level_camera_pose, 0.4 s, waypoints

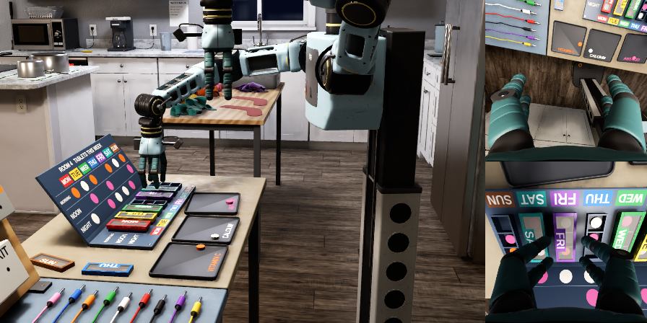R -263 497 1617, 0 100 0, -14 0 -99, 43, tips 19 -30 131, 19 30 131, -19 29 131, -19 -29 131. L -50 172 1209, 0 100 0, -3 0 100, 112, tips 19 66 131, 19 -66 131, -19 -66 131, -19 66 131. Base. Camera 572, 0 26 96, 100 1 0
R434624654500600500486500401043t500500500i500500500m500500500r500500500 L487543552500600500497500600112t500500500i500500500m500500500r500500500 B500500500

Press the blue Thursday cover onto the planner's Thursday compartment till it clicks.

R434624655500600500486500401043 L487543553500600500497500600112 B517541556
